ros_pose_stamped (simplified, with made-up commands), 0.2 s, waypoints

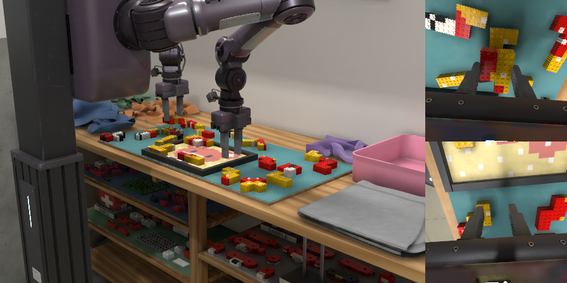R 360 -159 70, 0 0 -100, 100 -1 0, 37. L 483 258 83, 0 0 -100, 100 0 0, 46. Base. Camera -691 -1253 538, 64 72 -28, 74 -67 -2
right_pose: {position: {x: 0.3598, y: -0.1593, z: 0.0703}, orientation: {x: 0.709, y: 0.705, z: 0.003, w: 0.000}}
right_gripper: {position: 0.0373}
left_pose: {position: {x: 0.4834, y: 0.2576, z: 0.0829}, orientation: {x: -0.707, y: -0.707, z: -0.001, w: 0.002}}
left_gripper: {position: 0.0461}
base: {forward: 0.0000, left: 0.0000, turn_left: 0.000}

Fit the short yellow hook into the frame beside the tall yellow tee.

right_pose: {position: {x: 0.3723, y: -0.2079, z: 0.0697}, orientation: {x: 0.707, y: 0.707, z: 0.003, w: 0.001}}
right_gripper: {position: 0.0579}
left_pose: {position: {x: 0.4779, y: 0.2090, z: 0.0827}, orientation: {x: -0.707, y: -0.707, z: 0.001, w: 0.001}}
left_gripper: {position: 0.0364}
base: {forward: -0.0001, left: 0.0000, turn_left: 0.000}
